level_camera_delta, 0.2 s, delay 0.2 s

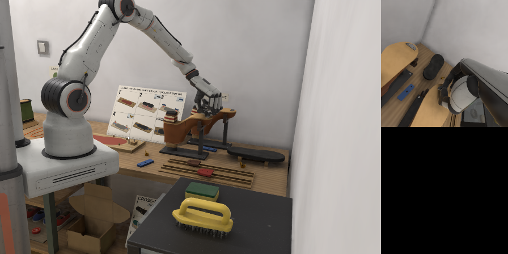R 99 369 1414, -1 100 1, 96 1 -30, 0, tips 24 57 155, 26 75 157, 9 62 105, -14 57 94, -30 55 84. Base. Camera 577, 1 29 96, 100 -5 0

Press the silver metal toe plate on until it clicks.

R499514500t501503498i501496497m500499495r500500495l501501495
